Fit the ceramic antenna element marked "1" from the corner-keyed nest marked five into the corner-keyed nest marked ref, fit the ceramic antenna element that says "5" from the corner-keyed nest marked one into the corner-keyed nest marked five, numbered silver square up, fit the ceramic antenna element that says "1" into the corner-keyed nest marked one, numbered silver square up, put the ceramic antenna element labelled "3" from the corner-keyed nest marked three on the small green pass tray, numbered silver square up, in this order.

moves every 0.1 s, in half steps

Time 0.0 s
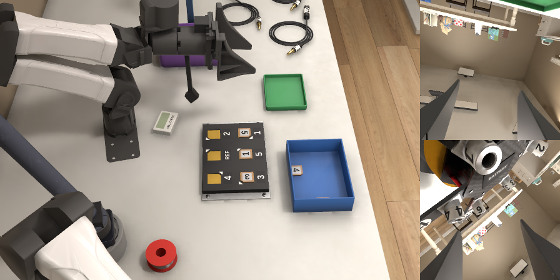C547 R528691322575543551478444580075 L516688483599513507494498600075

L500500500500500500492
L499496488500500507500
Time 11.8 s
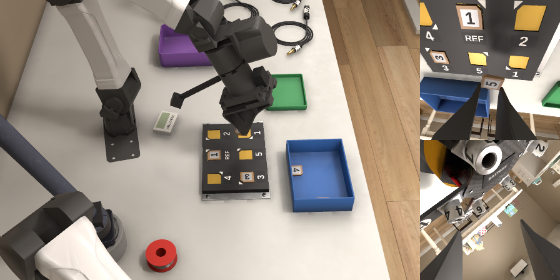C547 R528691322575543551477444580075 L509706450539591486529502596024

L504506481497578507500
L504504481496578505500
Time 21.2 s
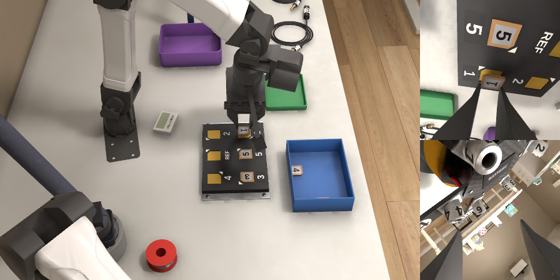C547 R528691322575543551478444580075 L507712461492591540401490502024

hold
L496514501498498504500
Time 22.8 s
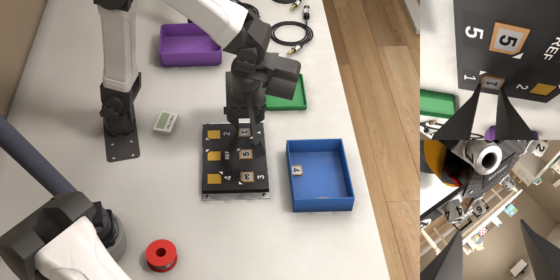C547 R528691322575543551478444580075 L508715462496588546400494502024

hold
L505506507
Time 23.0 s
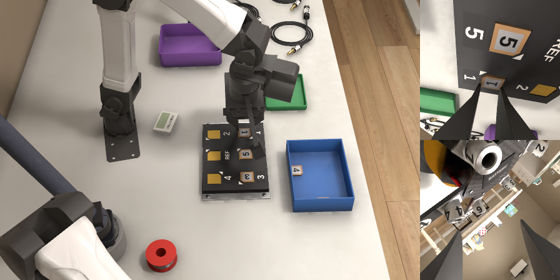C547 R528691322575543551478444580075 L508715462497588547400495502024

hold
L505506507505500497516
hold
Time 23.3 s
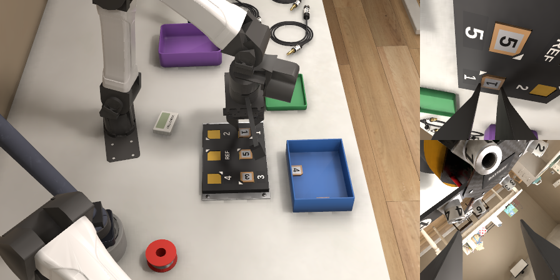C547 R528691322575543551477444580075 L508715462497588547400495502026

hold
hold
L505502504
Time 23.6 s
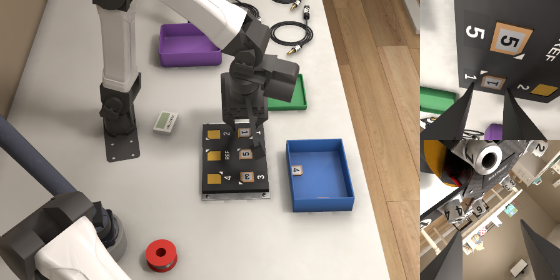C547 R528691322575543551478444580075 L508715462497588548400495502040

L503476498503504498500
L505450489503514498500
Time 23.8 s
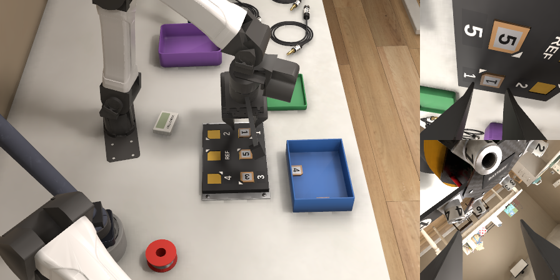C547 R528691322575543551478444580075 L508713462496587548400494504040

L510444472505540494500
L511454456510564490500
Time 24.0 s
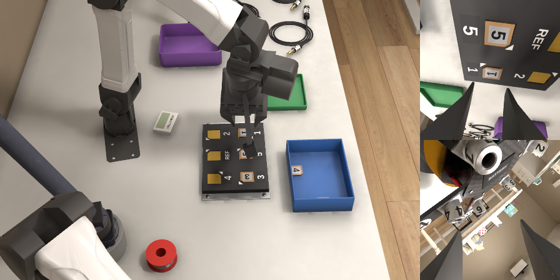C547 R528691322575543551477444580075 L508709460501587549401494513040

L511466449513578491500
L508474448516578491500
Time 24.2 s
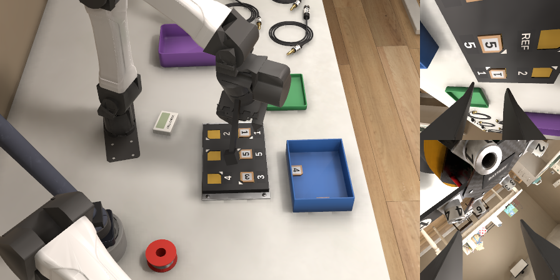C547 R528691322575543551477444580075 L510706453521584549410497544040

L505482451516580491500
L503488447515580490500
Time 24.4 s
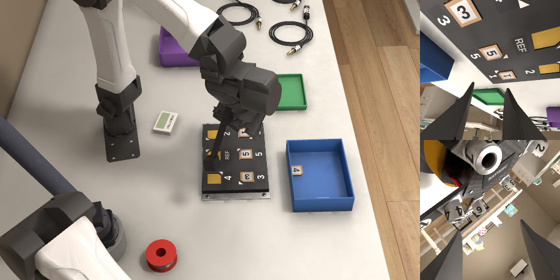C547 R528691322575543551478444580075 L510705448536582546426496567040

L503494444511580488500
L503502440507580485500
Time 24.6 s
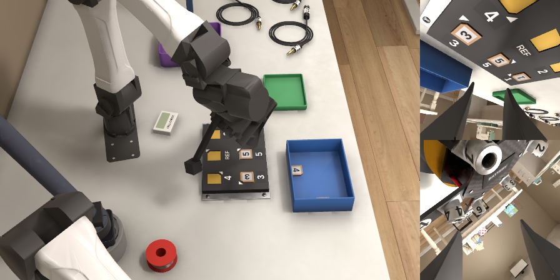C547 R528691322575543551478444580075 L510705442550579536446496584040

L502508443504578485500
L503512444504576485500
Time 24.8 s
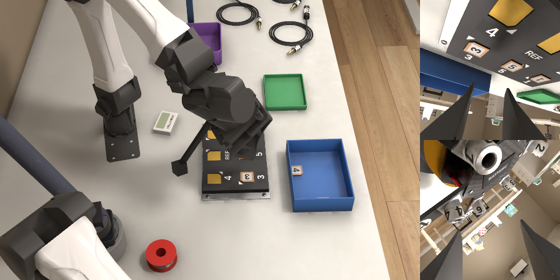C547 R528691322575543551478444580075 L511706436561576523470496595040

L502516450503566486500
L501518458502554489500
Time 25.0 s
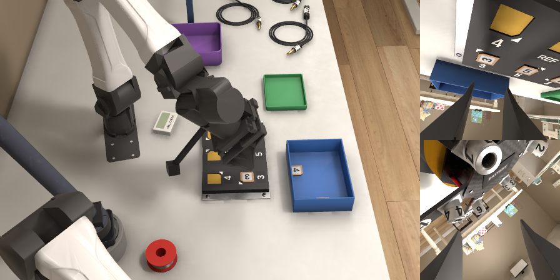C547 R528691322575543551477444580075 L511708432568573510490496599040

L499526474501536494500
L500530486502520499500
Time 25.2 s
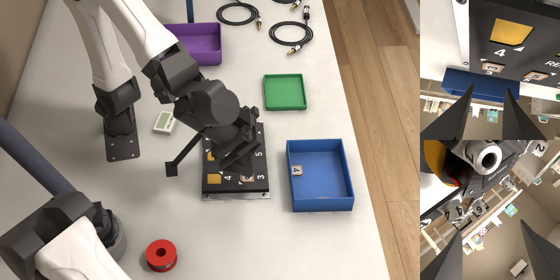C547 R528691322575543551478444580075 L511710430569572504500495600040

L498522494
L498514497
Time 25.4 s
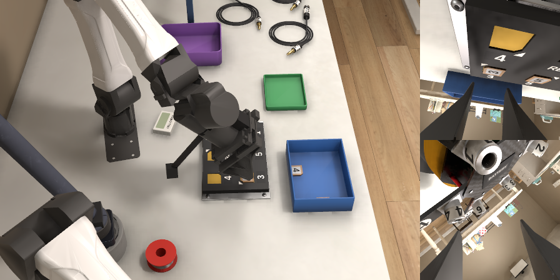C547 R528691322575543551478444580075 L512711430570572503501495600040

hold
L496510498
L496512498
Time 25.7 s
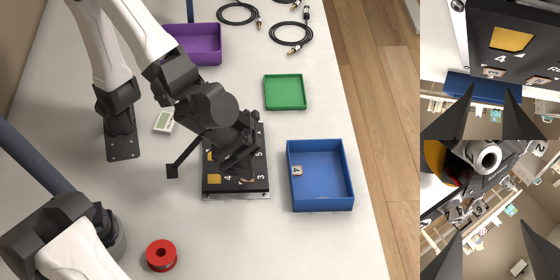C547 R528691322575543551478444580075 L511711430570572503501495600040

L497518499
L497522499
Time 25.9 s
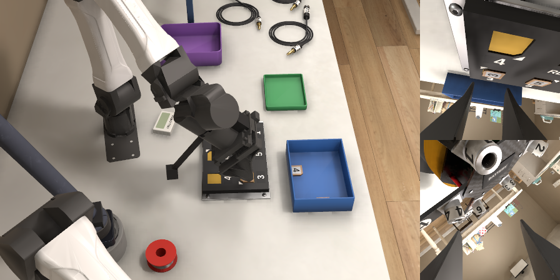C547 R528691322575543551478444580075 L512713430570572503501495600040

L496526498
L496526498498502501500
